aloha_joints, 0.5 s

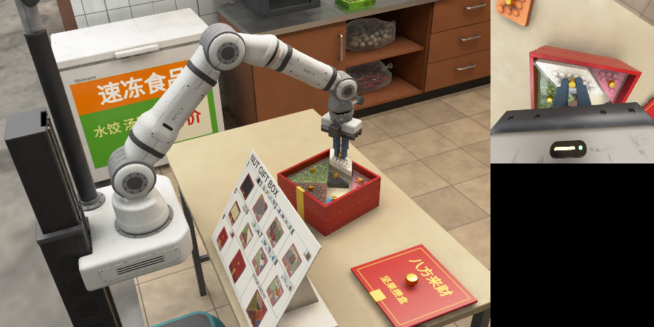R joints 1 40 85 1 55 -31, 671 -6 145, 1 1 -100, 50 -86 0, 13. Torso joints 494. Base. Camera 42 -1162 983, 23 81 -55, 94 -33 -9
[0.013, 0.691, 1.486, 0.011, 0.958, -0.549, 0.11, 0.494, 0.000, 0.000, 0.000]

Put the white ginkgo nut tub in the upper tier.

[0.010, 0.737, 1.509, 0.000, 0.888, -0.531, 0.00, 0.494, 0.000, 0.000, 0.000]
